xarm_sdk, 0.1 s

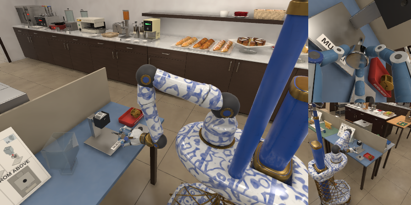R 519 166 89, 95 8 -30, 21 -88 43, 35, tips 0 -28 146, 19 11 146, -23 14 146. Base. Camera -39 641 761, 49 -69 -54, -81 -58 0
arm.set_servo_cartesian([519.5, 166.0, 88.9, 125.2, -58.3, 63.9])
arm.set_gripper_position(209)
arm.move_thumb(0.0, -27.8, 145.9)
arm.move_index(18.7, 10.7, 145.9)
arm.move_middle(-23.2, 14.0, 146.0)
base.move(0.0, 0.0, 0.0)

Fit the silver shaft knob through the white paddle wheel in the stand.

arm.set_servo_cartesian([500.4, 172.9, 129.4, 126.2, -65.7, 61.0])
arm.set_gripper_position(117)
arm.move_thumb(0.0, -7.8, 137.9)
arm.move_index(-5.3, -3.3, 131.9)
arm.move_middle(1.8, -1.0, 133.0)
